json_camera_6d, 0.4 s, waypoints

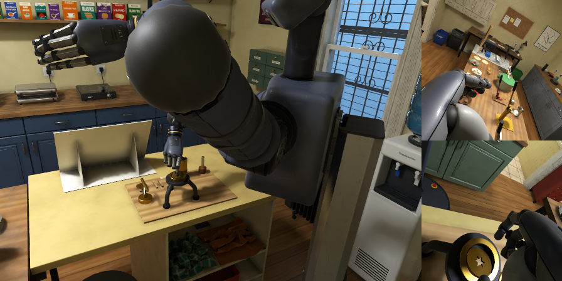R -136 121 1266, -5 92 39, 3 39 -92, 36, tips 15 12 112, 15 82 113, 6 44 74, -10 40 66, -22 39 59. L -273 -183 598, -78 10 62, 60 -21 78, 96, tips 15 12 123, 21 -106 124, 4 -106 125, -13 -107 122, -28 -104 102. Base. Camera 760, 4 -92 -39
{"right": {"position": [-0.136, 0.121, 1.266], "rotation": [0.998, 0.031, 0.050, 0.034, 0.394, -0.919], "gripper": 0.036, "thumb": [0.015, 0.012, 0.112], "index": [0.015, 0.082, 0.113], "middle": [0.006, 0.044, 0.074], "ring": [-0.010, 0.040, 0.066], "little": [-0.022, 0.039, 0.059]}, "left": {"position": [-0.273, -0.183, 0.598], "rotation": [-0.207, -0.973, -0.100, 0.597, -0.207, 0.775], "gripper": 0.096, "thumb": [0.015, 0.012, 0.123], "index": [0.021, -0.106, 0.124], "middle": [0.004, -0.106, 0.125], "ring": [-0.013, -0.107, 0.122], "little": [-0.028, -0.104, 0.102]}, "base": [0.000, 0.000, 0.000]}

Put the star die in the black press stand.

{"right": {"position": [-0.138, 0.140, 1.275], "rotation": [0.998, 0.031, 0.049, 0.033, 0.393, -0.919], "gripper": 0.036, "thumb": [0.015, 0.012, 0.111], "index": [0.015, 0.081, 0.113], "middle": [0.006, 0.044, 0.074], "ring": [-0.010, 0.040, 0.066], "little": [-0.022, 0.039, 0.059]}, "left": {"position": [-0.273, -0.183, 0.598], "rotation": [-0.207, -0.973, -0.101, 0.597, -0.207, 0.775], "gripper": 0.096, "thumb": [0.015, 0.012, 0.123], "index": [0.021, -0.106, 0.124], "middle": [0.004, -0.106, 0.125], "ring": [-0.013, -0.107, 0.122], "little": [-0.028, -0.104, 0.102]}, "base": [0.000, 0.000, 0.000]}
